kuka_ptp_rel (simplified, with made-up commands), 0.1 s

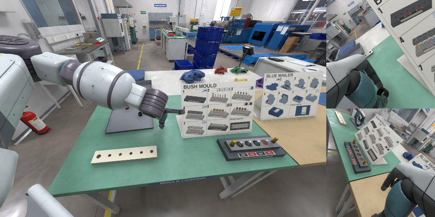R joints 114 63 -74 58 118 -88 -74, 778 -586 1038, 0 1 -100, 35 94 1, 45, tips 21 13 153, 21 103 155, 9 54 93. L joints 135 58 -118 138 49 -85 111, 590 222 934, 1 0 -100, -90 -43 -1, 8, tips 21 -37 153, 24 -77 154, 9 -55 79. Torso joints 415. Base. Head 26 40. Camera 221 37 1377, 70 33 -64, 43 -90 0

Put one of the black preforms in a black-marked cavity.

R: PTP_REL {A1 0.63, A2 0.20, A3 0.22, A4 0.34, A5 -0.11, A6 -0.32, A7 0.37}
R: GRIP(45.3)
L: PTP_REL {A1 0.96, A2 -2.92, A3 1.12, A4 0.36, A5 1.99, A6 -1.04, A7 1.68}
L: GRIP(0.0)
SET_torso({t1 -4.8})
